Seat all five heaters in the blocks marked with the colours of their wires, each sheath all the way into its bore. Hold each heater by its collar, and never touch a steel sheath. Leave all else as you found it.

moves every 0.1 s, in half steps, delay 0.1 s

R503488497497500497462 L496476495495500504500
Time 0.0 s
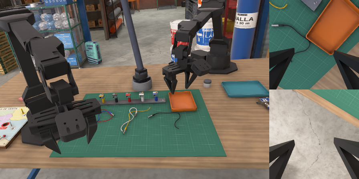C528 R456586339499600501588500548066 L537596416501600502588498547066

R506488504497494497500 L499476496
R510486520497484497500 L501476497
R518488540497468497500 L507474502
R530486566497450497500 L513472506
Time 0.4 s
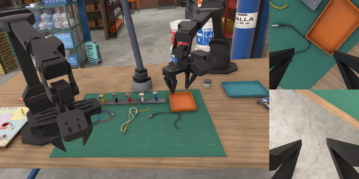C528 R456586340499600502586500551037 L537597416501600502588498547066

R539488584497434497500 L523464508
R546492596497422499500 L530456510
R549496603497414499500 L539454513
R548496608497410499500 L544454515
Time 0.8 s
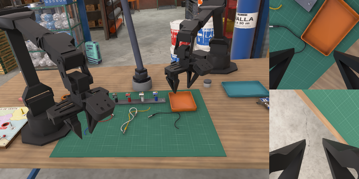C528 R462587352497600502563500578028 L540597418502600503588497547066

R547496610497410499500 L548456520
R546496613497410499500 L553456520
R543496612497410499500 L558458523
R541496611497408499500 L561456524
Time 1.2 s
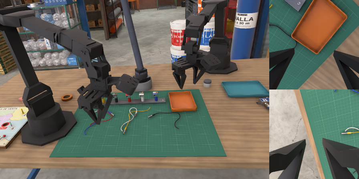C528 R469588369496600501519500598028 L547595422502600503588497547066

R542498608497408499500 L563456525
R546498609497410499500 L562458527
R547500610497410499500 L563460529
R543502612498410501500 L562462527
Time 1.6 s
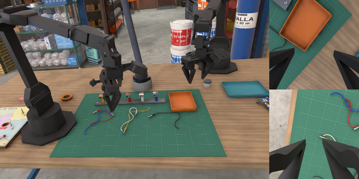C528 R475589386495600498469500595028 L556592427501600502588498547066

R543502612496410500500 L560464526
R547498610497408499500 L557466525
R551498609497410497500 L552466525
R551502605497414497500 L547468522
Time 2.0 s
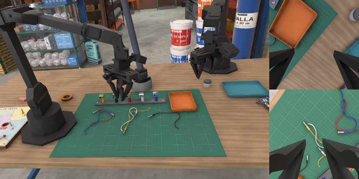C528 R480591404494600494427499569028 L565590431501600502588498547066

R547508593496424495500 L542470520
R537514578498434494500 L536472516
R528512556499450496500 L528474513
R523506536500466496500 L521478509
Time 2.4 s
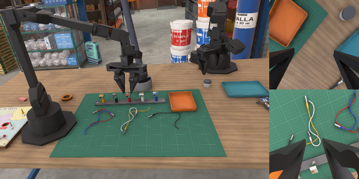C528 R485594418496600491406500534028 L571588435501600502588498547066

R519500522500480496500
L507482502
hold
hold
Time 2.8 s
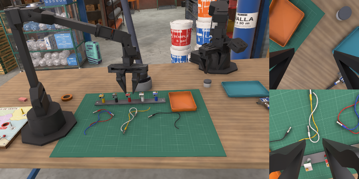C528 R486596421497599490403499524028 L573588436501600502588498547066

R513490506
R513502501
R514518497503496497500
R518538497505494496500
R520558501507494497500
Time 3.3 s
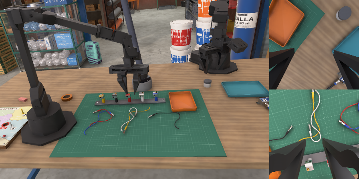C528 R488598421498600491402500522028 L573588436501600502588498547066

R522564500507494497500
R520562503507494497500
R517548500505494496500
R513534499505496496500
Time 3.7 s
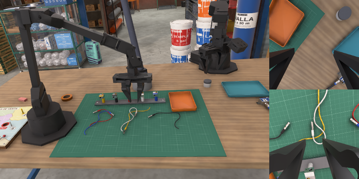C528 R491608422499600495402500518028 L573588436501600502588498547066

R510518498
R509508496
R507502495
hold
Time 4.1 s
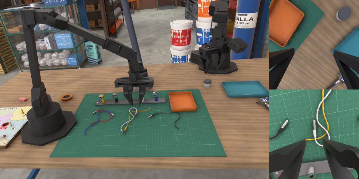C528 R492612422500600496401500517028 L573588436501600502588498547066

hold
hold
R511498496503498503491
R518502495506498510500
R521510494508498521500
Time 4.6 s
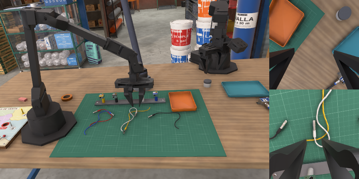C528 R491613422498600496401499516021 L573588436501600502588498547066

R519516495508500525500
R513520495506500521500
R507520497505500513500
R505514496502500506500
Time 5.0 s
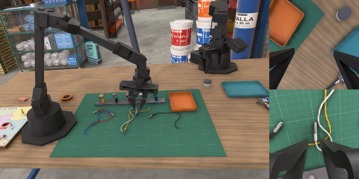C528 R492617421484599499402484515019 L573588436501600502588498547066

R503508497
R505500496502500499500
hold
hold
R506498498
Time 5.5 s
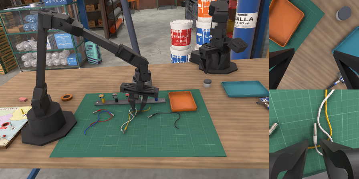C528 R492619421482598500403482515019 L573588436501600502588498547066

R504498499499500498481
hold
hold
R504496499
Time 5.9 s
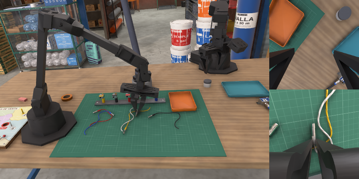C528 R492619421482598500403482515005 L573588436501600502588498547066

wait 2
R510474498502502495500
R518452495501504491500
R519440495503512490500
R521432494502524489500
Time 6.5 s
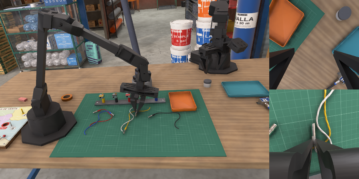C528 R491618421481598500403481515004 L573588436501600502588498547066

R515440494501550491500
R508446493499572492500
R508446493497596493500
R510444492497614493500
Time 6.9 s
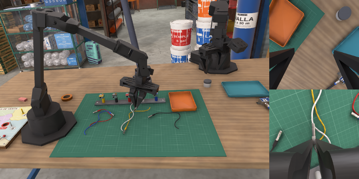C528 R492612420483598504410483541004 L573588436501600502588498547066

R508444493496624495500
R506444493497626497500
R505444492497626497500
R505444492495626498500
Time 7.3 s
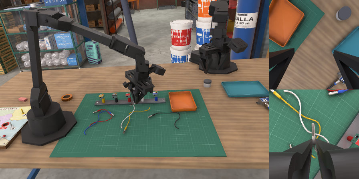C528 R493607419488599510456485589004 L573588436501600502588498547066

R505444492496628500500
R507442491496628500500
R510440492498626501500
R510438494498626501500
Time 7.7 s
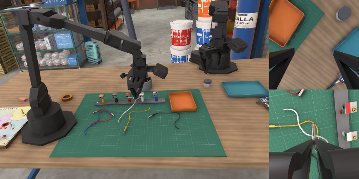C528 R493601419494599513526489596004 L573588436501600502588498547066

R512438498499626503500
R515438501499624503500
R521450509500620504500
R526466518501610504500
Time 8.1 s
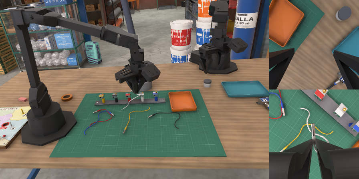C528 R493595418497599513583495555004 L573588436501600502588498547066

R528478521501592502500
R524486523503572501500
R523492521502550499500
R521494515501530497500
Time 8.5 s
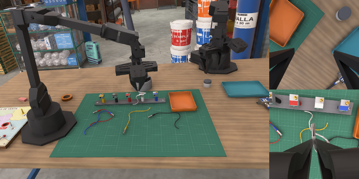C528 R496594420499599514600500507004 L573588436501600502588498547066

R518492512
hold
R514488508
hold
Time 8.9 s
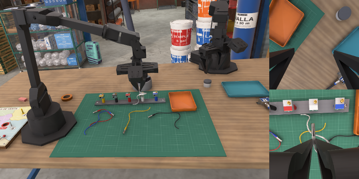C528 R497595421500599514600500497004 L573588436501600502588498547066

R512486508
R512486519
R510488531500502496500
R506508536
R500532534499502498500
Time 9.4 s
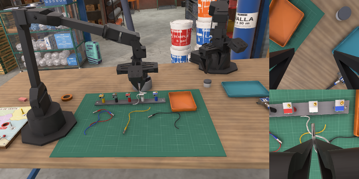C528 R497595423500599514600501496004 L573588436501600502588498547066

R499558524
R495572515500504500500
R497566510
R499550509
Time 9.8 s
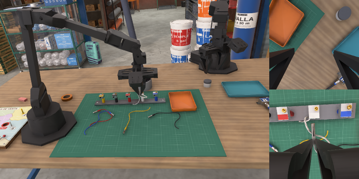C528 R496604426500599513600500496004 L573588436501600502588498547066

R499530509
R502516510
hold
hold
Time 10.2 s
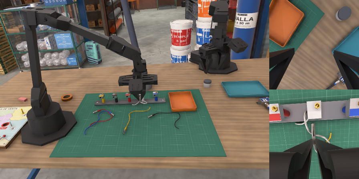C528 R496610427500599514600500494004 L573588436501600502588498547066

hold
R500496506500500500500
hold
hold
hold
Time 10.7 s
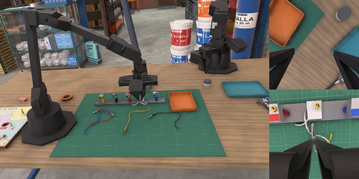C528 R496610427500599513600501494004 L573588436501600502588498547066

R507492508
R513490510500500496500
R515488511
R515488511
hold
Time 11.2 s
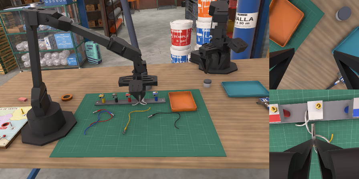C528 R496611427499599513600502494004 L573588436501600502588498547066

hold
hold
R514486509500500494500
R517486511
R518486512
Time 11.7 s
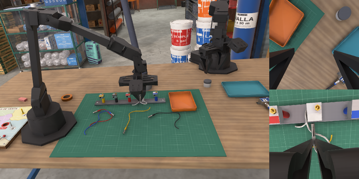C528 R496611428500599513600501494004 L573588436501600502588498547066

R516486513
R512486515
R511486517502498493500
R511484522
R512484525
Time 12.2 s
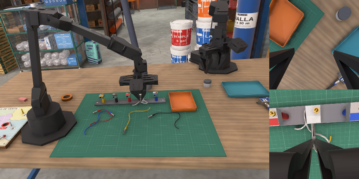C528 R497611428500599513600501494004 L573588436501600502588498547066

hold
R511484524
hold
hold
R507482517
R503480514
R504480516503496492500
R505482519
R509484522502496495500
R511486524502498495500
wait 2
R506482521
R503480518
R502478523
R506478526505496496500
R508480525
R511484524
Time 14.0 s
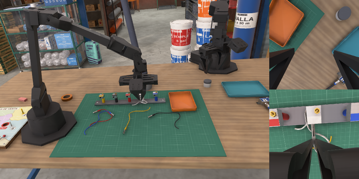C528 R496610429500599512600501494004 L573588436501600502588498547066

R512486519502498495500
hold
hold
hold
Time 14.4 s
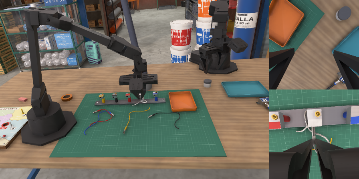C528 R496610430500599513600501494004 L573588436501600502588498547066

R512486521
R513484527502496495500
R512484532
R512484536
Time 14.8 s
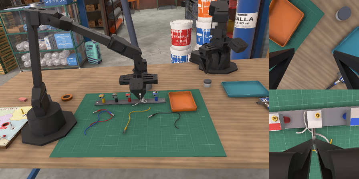C528 R496610430500599513600501494004 L573588436501600502588498547066

R512484542
R511484541
R509484535
R509484535504496494500
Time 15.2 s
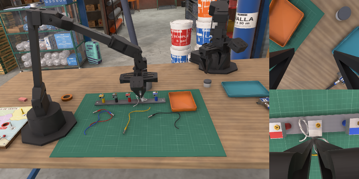C528 R497610433500599513600501495004 L573588436501600502588498547066

R510486537
R508486538504494494500
R510488531502496495500
R511488524
R511488522502498495500
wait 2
R511488522502498495516
hold
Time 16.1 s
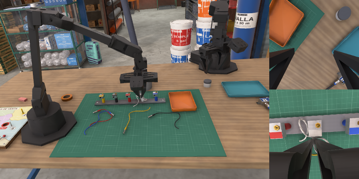C528 R497610433499599513600501494004 L574588436501600502588498547066

hold
hold
hold
hold
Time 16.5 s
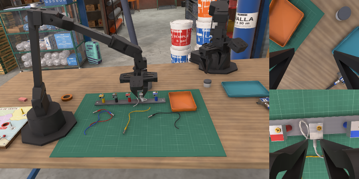C528 R496610434499599513600502495020 L574588436501600502588498547066

hold
hold
hold
hold
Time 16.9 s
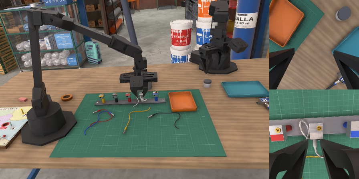C528 R496610434499599513600502495020 L574588436501600502588498547066

hold
hold
hold
hold
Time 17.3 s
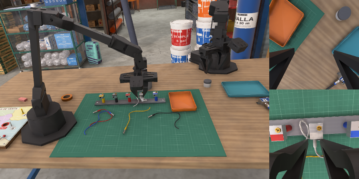C528 R496610434499599513600502495020 L574588436501600502588498547066

hold
hold
hold
hold
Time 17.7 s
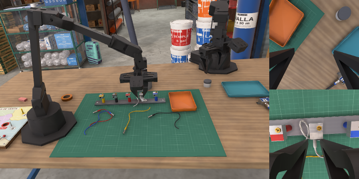C528 R496610434499599513600502495020 L574588436501600502588498547066

R513466499503500492508
R511448485503498490500
R507442478501486491500
R500442472500472489500
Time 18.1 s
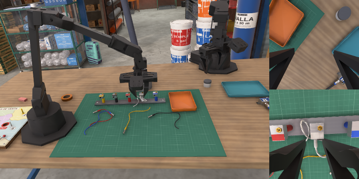C528 R496610434498599513600502496028 L574588436501600502588498547066

R493452477499444487500
R486458482499418486500
R475466484498394484500
R466472483497382482500
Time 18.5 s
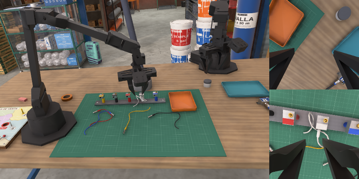C528 R495605431499599512598499522028 L574588436501600502588498547066

R462476485499374481500
R460480485501372480500
R460484490504370481500
R460488490506372483500
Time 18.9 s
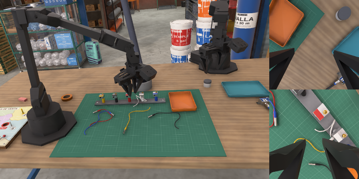C528 R488603429498599511559493580028 L574588436501600502588498547066

R458488493507372484500
R457488493509372486500
R455488494510372487500
R452488493511370489500
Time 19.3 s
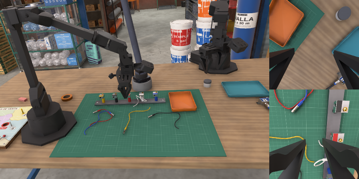C528 R481603428496599512489488599028 L574588436501600502588498547066

R450488494510370492500
R450490494510368492500
R450496494509368495500
R453502495509368496500
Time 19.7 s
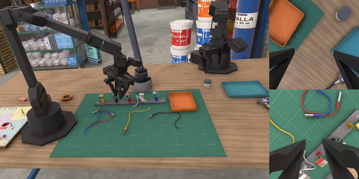C528 R474603427490599513424484563028 L574588436501600502588498547066

R455516496507368502500
R463526497506372504500
R473532497504384505500
R482532498502400506500
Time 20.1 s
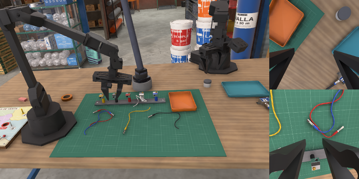C528 R467606426482598507402483495028 L574588436501600502588498547066

R491526499503426503500
R498518501503448501500
R501514502503470501500
R501510502
